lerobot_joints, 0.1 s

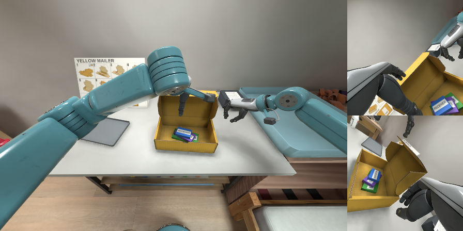R joints 53 60 -43 103 81 -56 -10, 531 -263 1054, 15 13 -98, 73 65 20, 15, tips 15 30 124, 21 59 126, 4 61 125. L joints 84 9 -64 109 34 -103 66, 487 -37 1180, 25 -5 -97, -95 20 -25, 92, tips 15 6 125, 21 -100 125, 4 -100 126. Torso joints 365. Base. Head 0 42. Camera 132 0 1428, 74 0 -67, 0 -100 0
{"right_j1.pos": 53.4, "right_j2.pos": 59.6, "right_j3.pos": -42.6, "right_j4.pos": 102.7, "right_j5.pos": 80.6, "right_j6.pos": -55.9, "right_j7.pos": -10.4, "right_grip.pos": 16, "right_thumb_x.pos": 15.2, "right_thumb_y.pos": 30.1, "right_thumb_z.pos": 124.5, "right_index_x.pos": 21.3, "right_index_y.pos": 58.5, "right_index_z.pos": 125.6, "right_middle_x.pos": 4.1, "right_middle_y.pos": 61.4, "right_middle_z.pos": 125.1, "left_j1.pos": 84.1, "left_j2.pos": 8.7, "left_j3.pos": -64.0, "left_j4.pos": 109.5, "left_j5.pos": 34.2, "left_j6.pos": -103.0, "left_j7.pos": 66.2, "left_grip.pos": 95, "left_thumb_x.pos": 14.8, "left_thumb_y.pos": 6.5, "left_thumb_z.pos": 124.7, "left_index_x.pos": 21.4, "left_index_y.pos": -100.3, "left_index_z.pos": 125.5, "left_middle_x.pos": 4.1, "left_middle_y.pos": -99.9, "left_middle_z.pos": 125.8, "t1.pos": 364.9, "forward.pos": 0.0, "left.pos": 0.0, "turn_left.pos": 0.0, "pan.pos": -0.1, "tilt.pos": 42.0}

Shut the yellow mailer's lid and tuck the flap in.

{"right_j1.pos": 54.5, "right_j2.pos": 56.9, "right_j3.pos": -43.1, "right_j4.pos": 99.4, "right_j5.pos": 81.5, "right_j6.pos": -56.3, "right_j7.pos": -13.8, "right_grip.pos": 6, "right_thumb_x.pos": 15.2, "right_thumb_y.pos": 35.1, "right_thumb_z.pos": 124.5, "right_index_x.pos": 21.3, "right_index_y.pos": 52.5, "right_index_z.pos": 125.6, "right_middle_x.pos": 4.1, "right_middle_y.pos": 56.4, "right_middle_z.pos": 125.1, "left_j1.pos": 88.5, "left_j2.pos": 6.7, "left_j3.pos": -64.2, "left_j4.pos": 91.9, "left_j5.pos": 41.9, "left_j6.pos": -94.6, "left_j7.pos": 58.6, "left_grip.pos": 95, "left_thumb_x.pos": 14.9, "left_thumb_y.pos": 6.5, "left_thumb_z.pos": 124.7, "left_index_x.pos": 21.4, "left_index_y.pos": -100.3, "left_index_z.pos": 125.5, "left_middle_x.pos": 4.2, "left_middle_y.pos": -100.1, "left_middle_z.pos": 125.8, "t1.pos": 365.6, "forward.pos": -0.2, "left.pos": -0.1, "turn_left.pos": 0.0, "pan.pos": 0.1, "tilt.pos": 42.1}
